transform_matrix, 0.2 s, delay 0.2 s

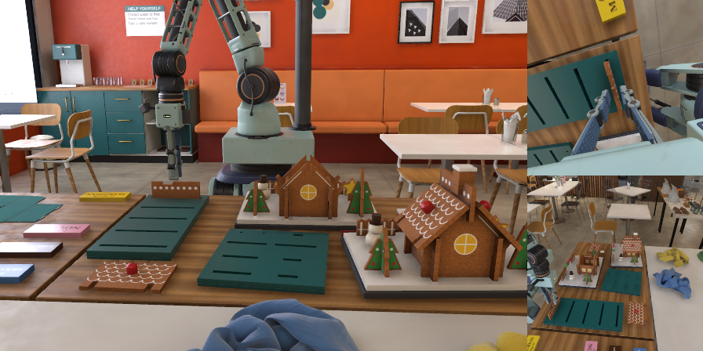R 235 -214 94, 0 0 -100, -100 3 0, 25. Base. Camera 1453 90 382, -97 -5 -24, -5 100 -1
matrix: -0.028 -1.000 0.003 0.235 -1.000 0.028 0.001 -0.214 -0.001 -0.003 -1.000 0.094; gripper: 0.025
base: 0.000 0.000 0.000

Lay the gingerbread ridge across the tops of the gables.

matrix: -0.027 -1.000 -0.005 0.237 -1.000 0.027 0.007 -0.212 -0.007 0.005 -1.000 0.059
